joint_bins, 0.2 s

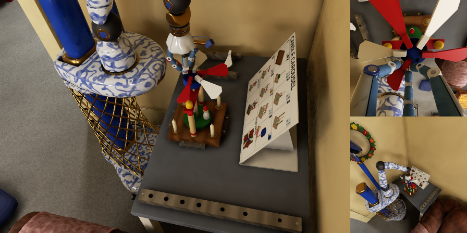R joints -25 6 -31 120 5 59 97, 391 -21 1063, -8 2 -100, -27 -96 0, 18, tips 0 -28 147, 10 6 147, -10 6 147. Torso joints 579. Base. Camera 839 -630 1694, -43 49 -75, 84 52 -14

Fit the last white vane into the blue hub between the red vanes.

122 123 133 121 124 139 137 87 128 121 128 135 132 128 122 132 128 128 128 128 128
